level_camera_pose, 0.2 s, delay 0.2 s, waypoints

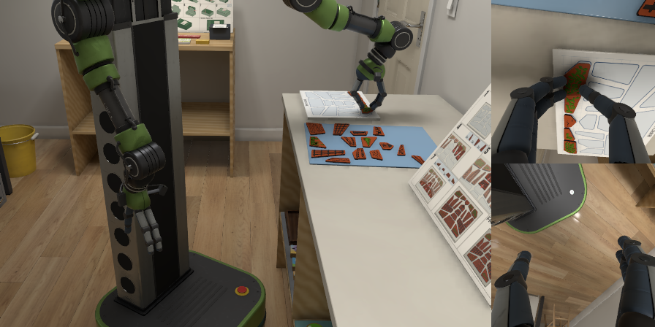R -264 696 1005, 5 99 -14, 64 -14 -76, 126, tips 0 -75 146, 12 74 147, -12 74 147. L 408 487 1478, 3 100 1, -100 3 5, 18, tips 0 18 144, 12 -18 146, -12 -17 146. Base. Camera 1347, 0 43 90, 100 -1 0
R434674501505599486564486424126t500500500i500500500m500500500 L602622620503600501400503505018t500500500i500500500m500500500 B500500500

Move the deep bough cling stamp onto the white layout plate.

R434674501506599486564485424126 L602625619500600500400500505004t500496499i500503499m500503499
